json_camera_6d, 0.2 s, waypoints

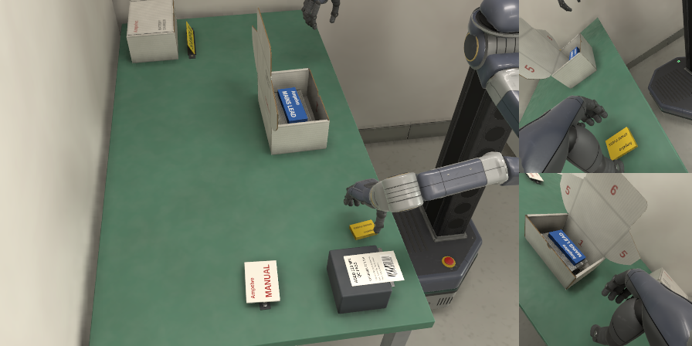R 194 -462 1556, 2 69 72, -89 35 -30, 50, tips 15 14 124, 21 79 126, 4 79 125, -12 80 121, -27 82 109. L 262 98 1220, 1 69 73, 29 69 -66, 73, tips 15 -3 125, 21 -91 126, 4 -90 126, -13 -91 122, -27 -89 109. Base. Camera 1019, -1 -69 -72
{"right": {"position": [0.194, -0.462, 1.556], "rotation": [0.459, 0.635, -0.621, -0.888, 0.345, -0.303], "gripper": 0.050, "thumb": [0.015, 0.014, 0.124], "index": [0.021, 0.079, 0.126], "middle": [0.004, 0.079, 0.125], "ring": [-0.012, 0.080, 0.121], "little": [-0.027, 0.082, 0.109]}, "left": {"position": [0.262, 0.098, 1.220], "rotation": [0.957, -0.217, 0.191, 0.289, 0.693, -0.661], "gripper": 0.073, "thumb": [0.015, -0.003, 0.125], "index": [0.021, -0.091, 0.126], "middle": [0.004, -0.090, 0.126], "ring": [-0.013, -0.091, 0.122], "little": [-0.027, -0.089, 0.109]}, "base": [0.000, 0.000, 0.000]}

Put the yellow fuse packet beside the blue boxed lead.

{"right": {"position": [0.194, -0.462, 1.556], "rotation": [0.458, 0.634, -0.624, -0.889, 0.340, -0.306], "gripper": 0.050, "thumb": [0.015, 0.014, 0.124], "index": [0.021, 0.079, 0.126], "middle": [0.004, 0.079, 0.125], "ring": [-0.012, 0.080, 0.121], "little": [-0.028, 0.082, 0.110]}, "left": {"position": [0.263, 0.125, 1.246], "rotation": [0.957, -0.215, 0.193, 0.289, 0.692, -0.662], "gripper": 0.066, "thumb": [0.015, -0.007, 0.125], "index": [0.021, -0.087, 0.126], "middle": [0.004, -0.086, 0.126], "ring": [-0.013, -0.088, 0.122], "little": [-0.027, -0.089, 0.110]}, "base": [0.000, 0.000, 0.000]}
